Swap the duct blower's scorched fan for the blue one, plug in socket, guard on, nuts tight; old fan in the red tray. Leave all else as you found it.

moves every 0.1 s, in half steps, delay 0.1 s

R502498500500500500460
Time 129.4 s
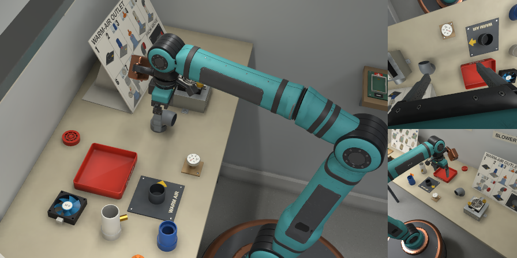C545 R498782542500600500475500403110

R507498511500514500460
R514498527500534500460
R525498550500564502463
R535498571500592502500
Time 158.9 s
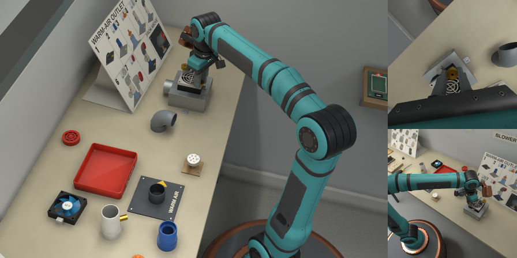C545 R527805607500600500464500407025

R500494498500366502500
R500494496500366502500
R500494496500366502500
R500492496500366502500
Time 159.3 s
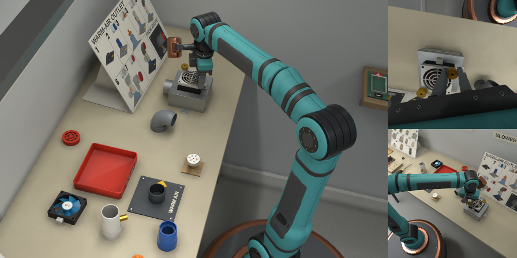C545 R527805607500600500543500410025

R500492496500366500500
R500492496500366500500
R500492496500366500500
R500496496498366500500
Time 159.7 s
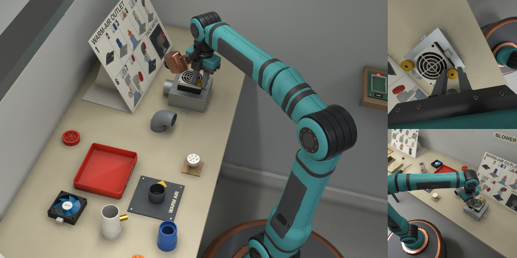C545 R527804607500600501595500468025

R500496496498366500500
R502498498498386500500
R502498496500428500500
hold
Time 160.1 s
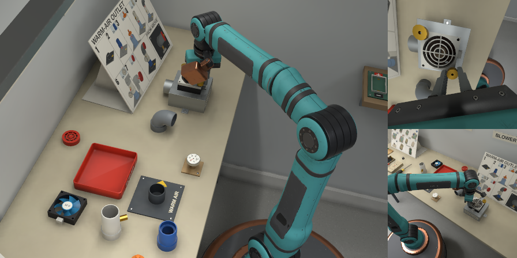C545 R527804607500600500596500527025

hold
hold
R500484496498528500500
R500472496498558500500
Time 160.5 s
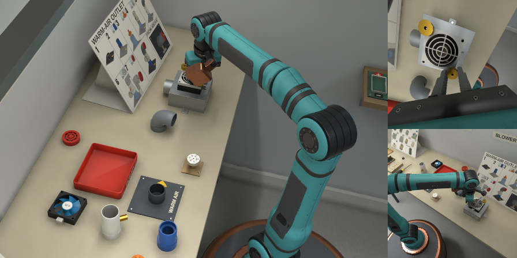C545 R527804607500600500596500527025

R501462486500594500500
R504462476500614500500
R504470464500624500500
R505480458500628500500
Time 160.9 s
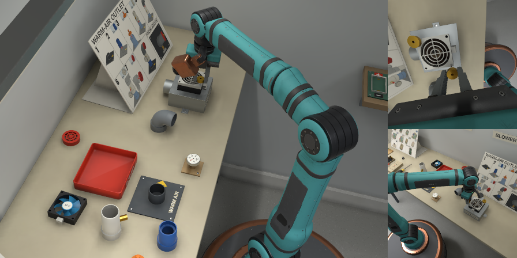C545 R527798603500600500590500457025

R503488454500630500500
R503494454502630500500
R503496454502628502500
R503498456502628502500
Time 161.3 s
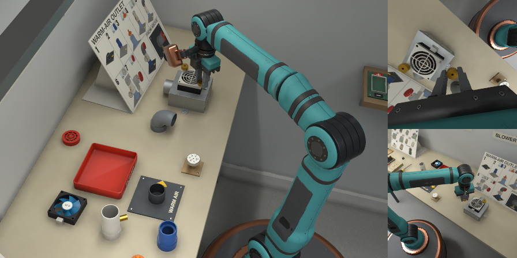C545 R528797596500600500534500406025

R505502456500628502500
R503508460500630500500
R503514462500630500500
R502522468500630500500
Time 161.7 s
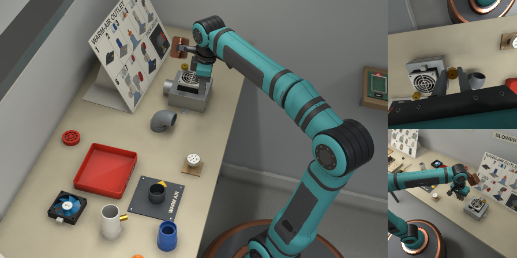C545 R528798590500600500467500406025

R504528472500630500500
R503532478500630500500
R503536480500628500500
R501538484500628500500
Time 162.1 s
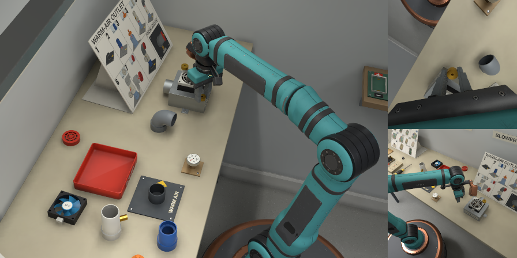C545 R528805585500600500406500465025

R503540486500628500500
R501542490500630500500
R503546492500630500500
R501548492500626500500
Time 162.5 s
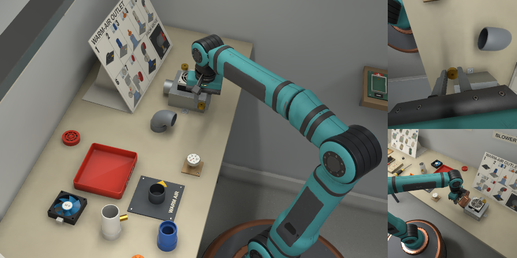C545 R528812584500600500405499532025

R502554494500608500500
R502560494500584500500
R502564496498550500500
R502562498
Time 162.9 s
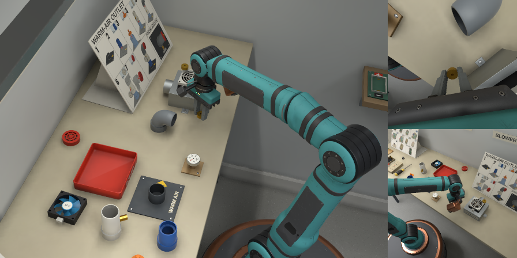C545 R528822583500600500436500577025

R500548500500506500500
R502534498
R502516498
hold
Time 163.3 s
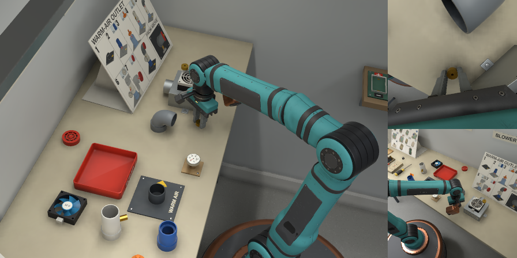C545 R528829583500600500438500579025

hold
R502498498500500500517
hold
R502496498
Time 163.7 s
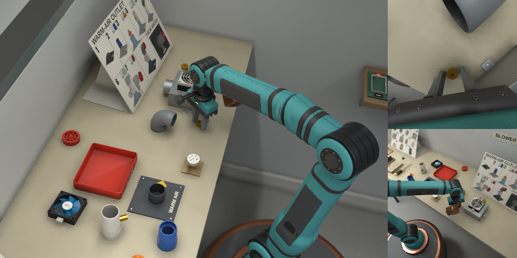C545 R528829583500600500438500579042

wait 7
R502498500
hold
hold
R500476500500502500500
R500450500500506500500
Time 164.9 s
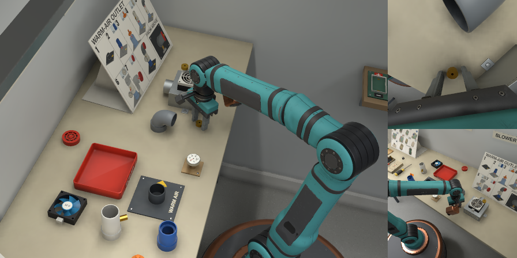C545 R528829583500600500438500579042

R500414500500524500500
R500388504500544500500
R495374520500564500500
R489374539500574500500
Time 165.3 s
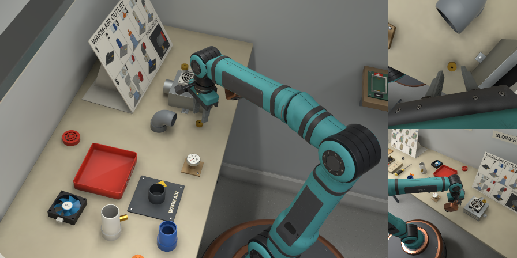C545 R528815584500600500452500588042

R479396573498582500500
R469422598498584500500
R464454622500586500500
R461478630500586500500
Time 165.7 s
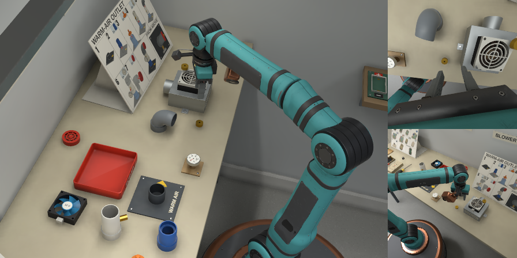C545 R523797599500600500505500600042

R461494628500582500500
R464504620500576502500
R469508598502560500500
R477512577502548500500
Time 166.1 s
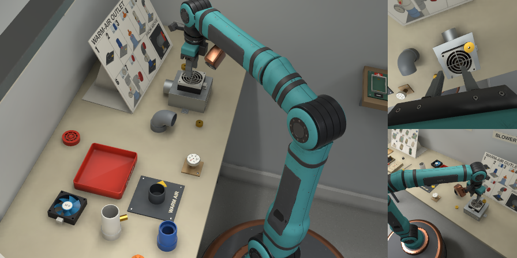C545 R517797620500600499549500587042

R484520555502536500500
R489532539500530502500
R494538524500524502500
R497538510500518500500
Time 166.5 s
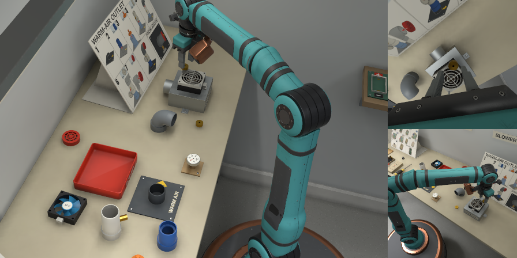C545 R514801628500600499564500576042

R500526500502510500500
R500514496502504500460
R500502496502502500460
R500498498500500500470
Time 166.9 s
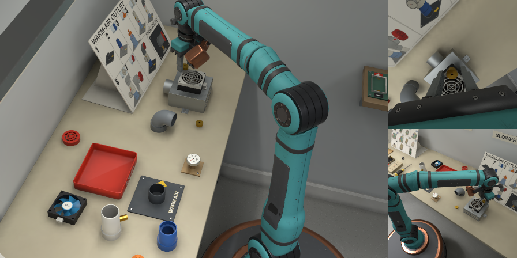C545 R514806629500600500569500572025

hold
hold
hold
R502498498500456500500
R502498498500410500500
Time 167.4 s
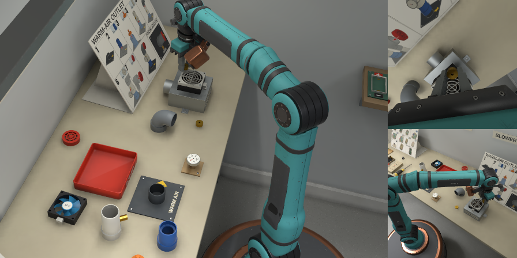C545 R514806629500600500566500575025

R502498498500374500500
R502498498500366500500
R502498498500366500500
R502498500500364500500
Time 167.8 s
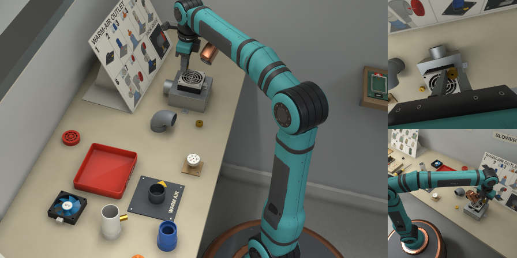C545 R514805629500600500495500600025

R502498500500364500500
R502498500500364500500
R502498500502366500500
R502498500502366500500
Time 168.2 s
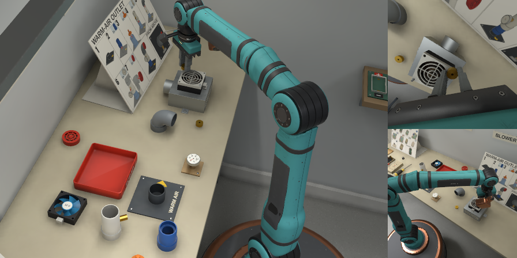C545 R514805629500600500424500565025

R502498500502366500500
R502498500502366500500
R502498500500366500500
R502498500500364502500
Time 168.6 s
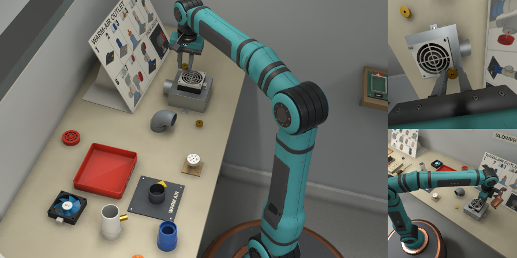C545 R514805629500600500400500501025

R502498500500364502500
R502498500502364502500
R502498500502366502500
R502498500502366502500
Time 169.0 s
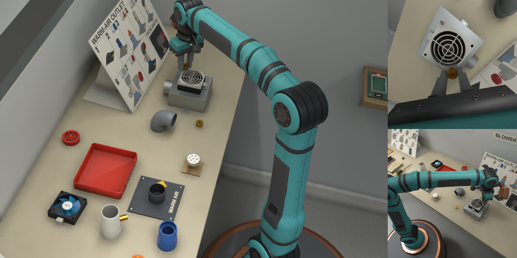C545 R514805629500600500431500428025

R502498500500366502500
R502498500500366500500
R500498500500366500500
R500498500500364500500
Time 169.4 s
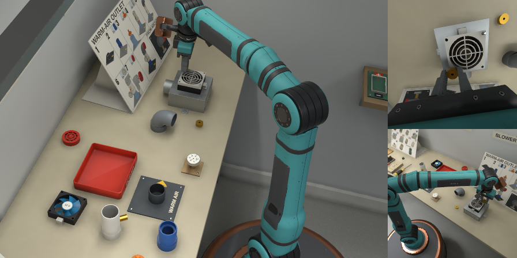C545 R514805629500600500513500401025

R500498500500364500500
R502498500500364500500
R502498500500366500500
R502498500500366500500
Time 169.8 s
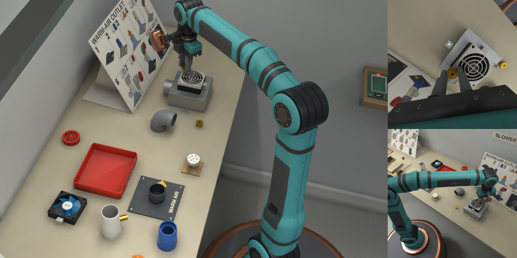C545 R514805629500600500575500434025

R502498498500366500500
R502498498500366500500
R502498498500406500500
R502498498500490500500
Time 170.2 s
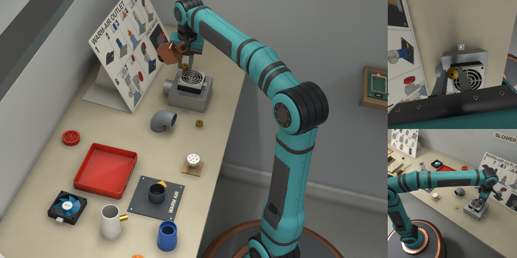C545 R514805629500600500599500514025

R502498498500572500510
R502498498500620500509
R502498498500634500500
R500496498500634500500
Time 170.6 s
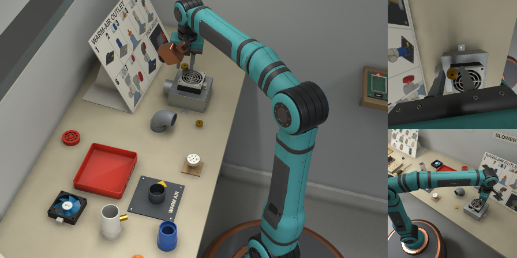C545 R514806629500600500592500461034

R500496498500634502500
R500496498500634502500
R502498498502634500500
R502498496502634500500
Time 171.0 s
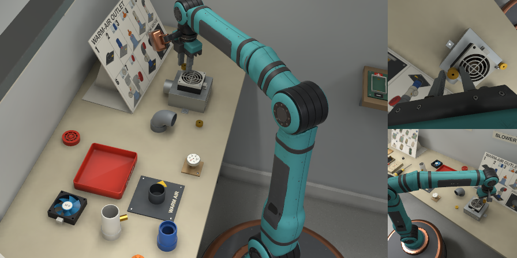C545 R514805629500600499545500411034

R502498498502634500500
R500496496500634500500
R500496498500634500500
R500498498500634500500
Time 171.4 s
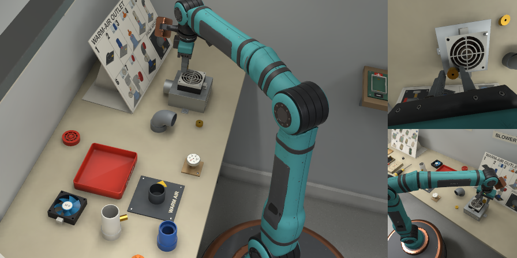C545 R514805629500600500467500406034

R502498498502634500500
R502496498500634500500
R502496496500634500500
R500496498500634500500
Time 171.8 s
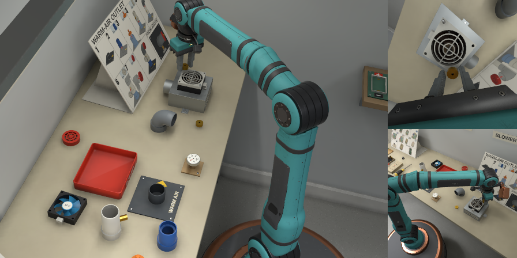C545 R514805629500600500409500459034

R502498498500634500500
R502498498500634500500
R502498498500634500500
R500496496500632498500
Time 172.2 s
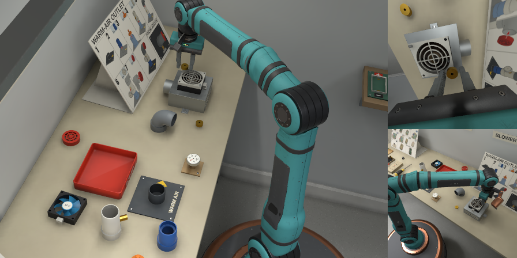C545 R514806629499600500412499547034

R500496496500632498500
R500498498500634500500
R502498498500634500500
R502498498500634500500
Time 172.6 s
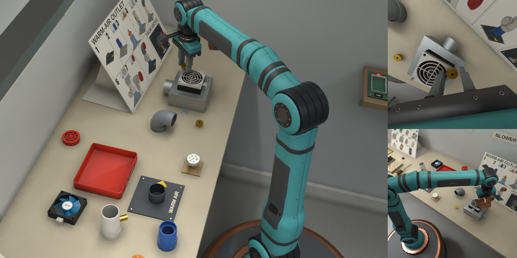C545 R514806629500600501463499593034

R502496498498634500500
R500496498500634502500
R500496498500628502466
R502498496500562500500
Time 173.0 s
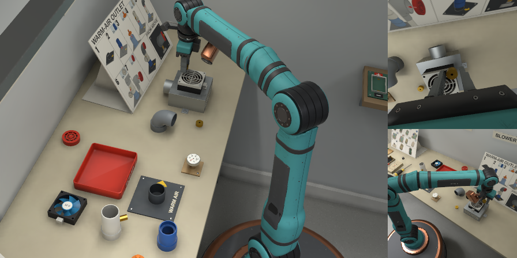C545 R514805629500600500542500591034

R502498496500474500500
R502498498500400500500
R502498498500370500500
R502498498500364500500
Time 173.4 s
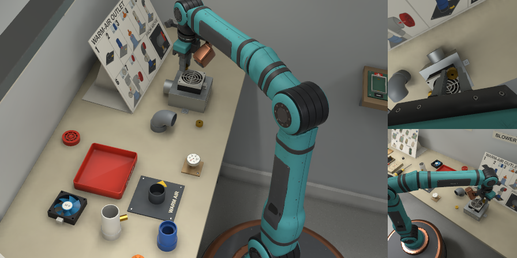C545 R514805629500600500520500598025

R502498498500364500500
R502498500500364500500
R502498500500364500500
R502498500500364500500
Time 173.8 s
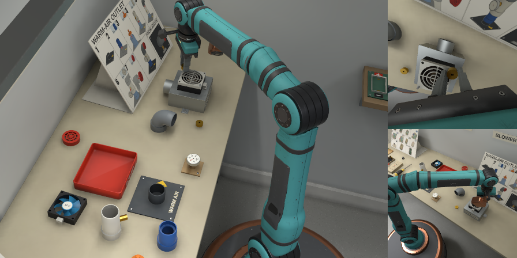C545 R514805629499600500443500582025

R502498500502366500500
R502498500502366500500
R502498500502364500500
R502498500502364500500
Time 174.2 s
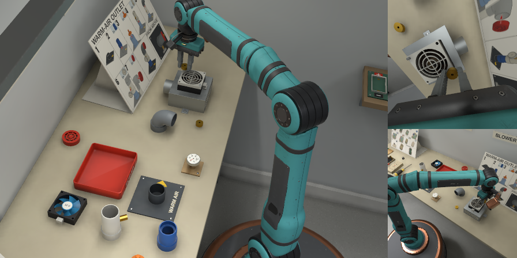C545 R514805629500600499403500526025

R502498500502364500500
R502498500502364502500
R502498500502364502500
R502498500502364502500
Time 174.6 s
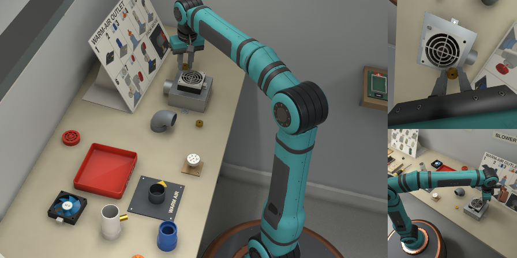C545 R514805629501600499421500439025

R500498500502364502500
R500498500500364502500
R500498500500364502500
R500498500500364502500
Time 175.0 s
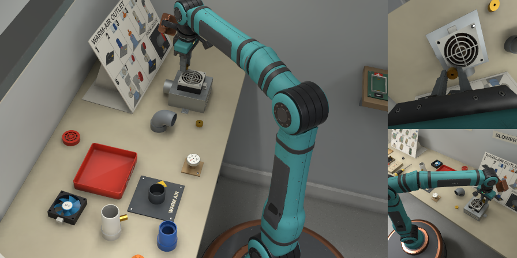C545 R514805629500600500489500401025

R500498500500364502500
R500498500500364502500
R500498500500366500500
R500498498500366500500
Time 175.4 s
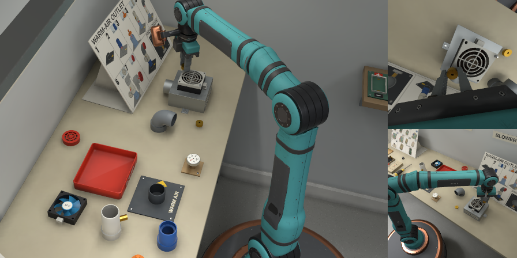C545 R514805629500600500557500418025

R500498498500364500500
R500498498500364500500
R502498498500364500500
R502498498500380500500
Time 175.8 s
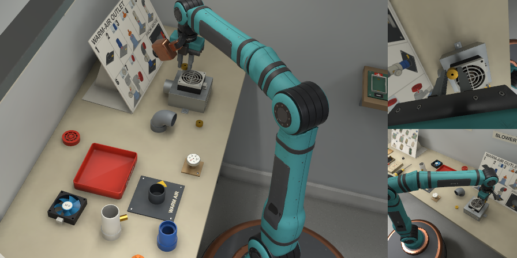C545 R514805629500600500599500484025

R502498498500420500500
R502498498500462500500
hold
hold
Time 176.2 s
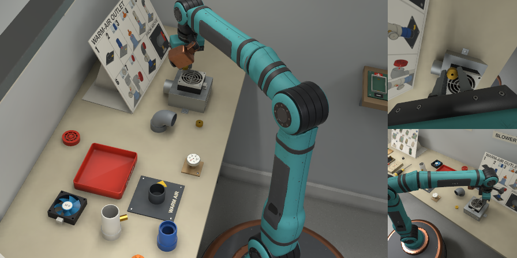C545 R514805629500600500596500529025

hold
R502498498500546500510
R502498498500590500509
R500498498500626500500
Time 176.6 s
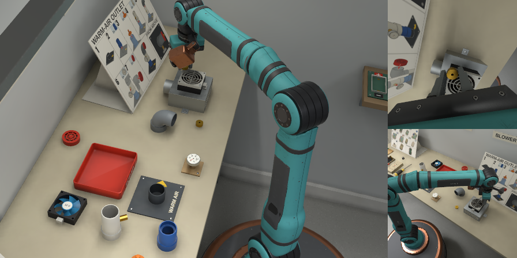C545 R514805629500600500598500517034

R500496498500632500500
R500496498500634500500
R502496498500634502500
R502498496502634502500
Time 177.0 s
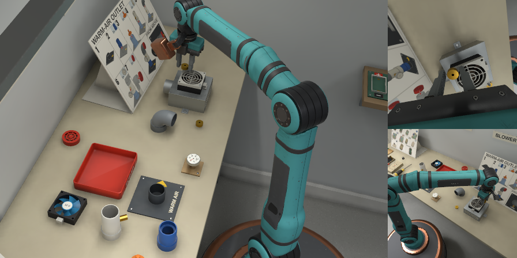C545 R514805629500600499575499434034

R502498496502634500500
R502496496500634500500
R500496498500634500500
R500496498500634500500
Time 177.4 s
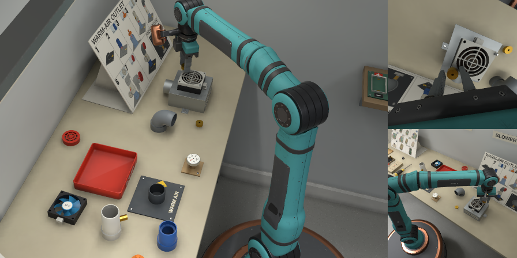C545 R514805629500600500514500401034

R500498498502634500500
R502498498502634500500
R502498498502634500500
R502496498500634500500
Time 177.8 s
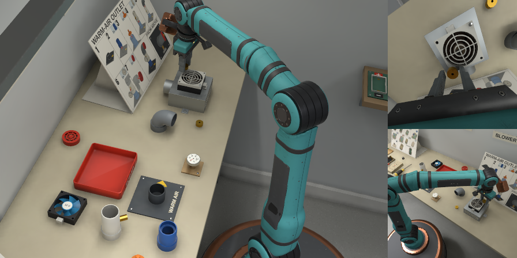C545 R514805629500600500438500421034

R500496498500634500500
R500496498500634500500
R502498496500634500500
R502498496500634500500
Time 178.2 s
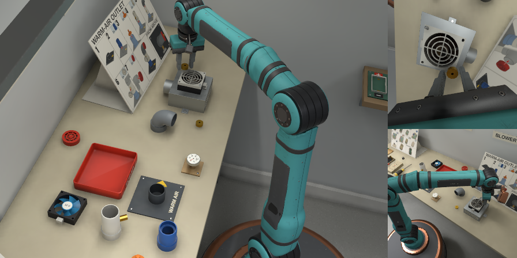C545 R514805629500600500400500500034

R502498496500634500500
R500496498500634500500
R500496498500634500500
R502496498498634500500
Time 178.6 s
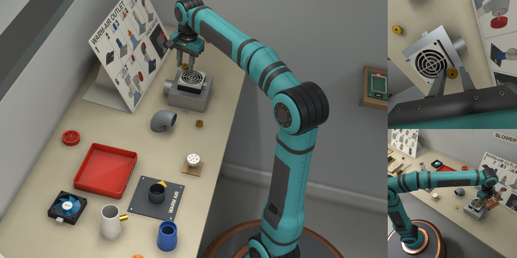C545 R514805629499600500431499573034

R502498498498634500500
R502498498498634500500
R500498498500632500500
R500498498500632500500
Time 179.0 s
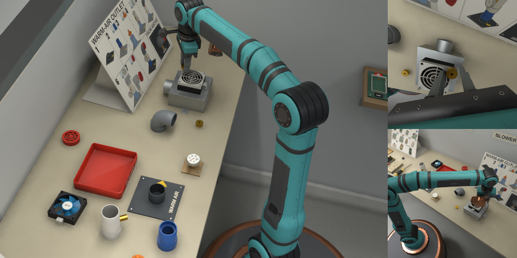C545 R514805629500600500505500600034

R500496498500634500500
R502496498500594500466
R502496498500510500500
R502498498500426500500
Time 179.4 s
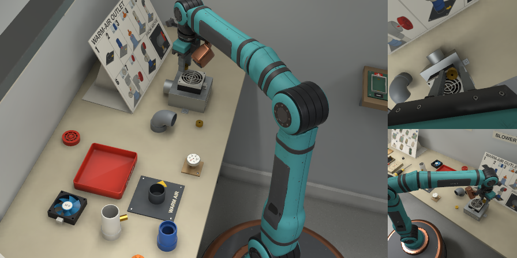C545 R514805629500600500560500580025

R502498498500378500500
R502498498500366500500
R502498498500364500500
R504498498500364500500
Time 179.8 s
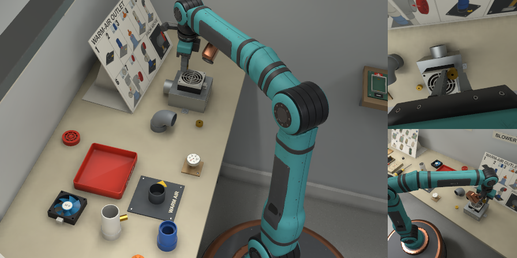C545 R514805629500600500488500599025

R504498500500362500500
R504498500500362500500
R504498500502364500500
R502498500502364500500
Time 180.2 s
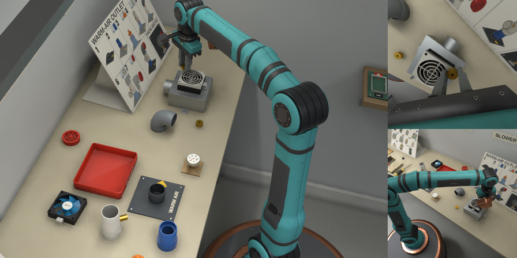C545 R514805629500600499420500560025

R502498500502364500500
R502498500502364500500
R502498502502364500500
R502498502502364500500
